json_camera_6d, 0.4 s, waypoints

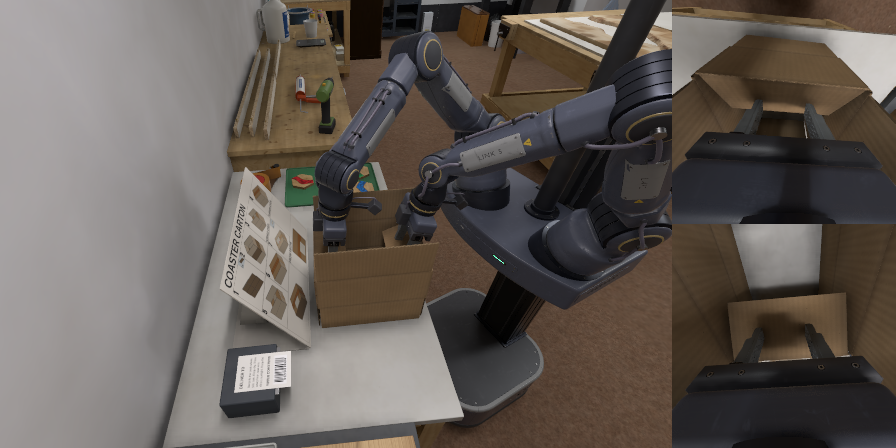R -12 64 799, -7 74 67, 7 67 -74, 60. L 162 53 805, -21 73 65, 7 67 -74, 60. Base. Camera 1591, -3 -74 -68
{"right": {"position": [-0.012, 0.064, 0.799], "rotation": [0.996, 0.004, 0.093, 0.066, 0.673, -0.737], "gripper": 0.060}, "left": {"position": [0.162, 0.053, 0.805], "rotation": [0.975, 0.110, 0.192, 0.070, 0.671, -0.739], "gripper": 0.060}, "base": [0.000, 0.000, 0.000]}

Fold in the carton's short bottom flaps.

{"right": {"position": [-0.038, 0.089, 0.818], "rotation": [0.993, 0.032, 0.117, 0.066, 0.673, -0.737], "gripper": 0.060}, "left": {"position": [0.191, 0.073, 0.826], "rotation": [0.996, 0.000, 0.094, 0.070, 0.671, -0.738], "gripper": 0.060}, "base": [0.000, 0.000, 0.000]}
